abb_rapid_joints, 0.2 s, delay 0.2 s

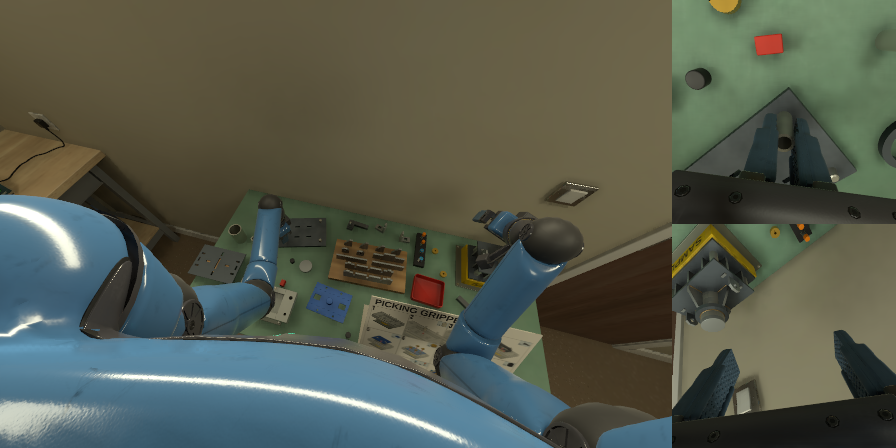R joints 10 10 140 0 -112 16, 500 -290 384, 61 -10 -79, 38 91 18, 94. L joints 18 13 76 0 -89 -51, 490 351 43, 0 0 -100, 55 84 0, 17. Torso joints 841. Base. Camera 96 18 902, 51 14 -85, 27 -96 0
T_ROB_R: MoveAbsJ [10.1,9.9,140.2,0.2,-112.1,16.4], vmax, fine, tool0;
T_ROB_R: g_MoveTo 94.0;
T_ROB_L: MoveAbsJ [18.2,12.7,76.4,-0.1,-89.1,-51.3], vmax, fine, tool0;
T_ROB_L: g_MoveTo 16.8;
Set_torso [840.6];
Set_base [0.0,0.0,0.0];

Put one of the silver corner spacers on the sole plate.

T_ROB_R: MoveAbsJ [10.2,9.9,140.3,0.3,-112.1,16.4], vmax, fine, tool0;
T_ROB_L: MoveAbsJ [18.2,12.6,76.4,-0.2,-88.9,-51.3], vmax, fine, tool0;
T_ROB_L: g_MoveTo 28.8;
Set_base [-0.1,0.1,0.0];
